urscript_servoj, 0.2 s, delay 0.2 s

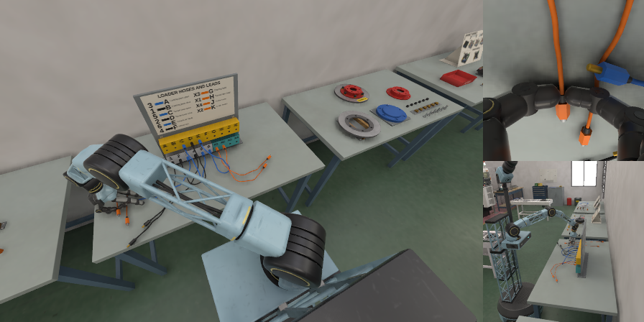R joints -44 70 0 59 5 59 132, 640 594 4, -15 -5 -99, 0 -100 5, 4, tips 0 -16 157, 30 120 161, 0 11 159, -30 122 159. Torso joints 618. Base. Camera 9 173 913, 57 -26 -78, -41 -91 0
servoj([-0.7726, 1.2280, 0.0005, 1.0270, 0.0839, 1.0324, 2.3006])
rq_move(248)
set_thumb([0.000, -0.016, 0.157])
set_index([0.030, 0.120, 0.161])
set_middle([0.000, 0.011, 0.159])
set_ring([-0.030, 0.122, 0.159])
set_torso([0.618])
set_base([0.000, 0.000, 0.0000])

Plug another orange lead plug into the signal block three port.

servoj([-0.7732, 1.2243, 0.0002, 1.0279, 0.0841, 1.0350, 2.3011])
rq_move(255)
set_thumb([0.000, -0.011, 0.155])
set_index([0.030, 0.115, 0.165])
set_middle([0.000, 0.005, 0.156])
set_ring([-0.030, 0.113, 0.166])
set_base([0.000, 0.000, -0.0001])
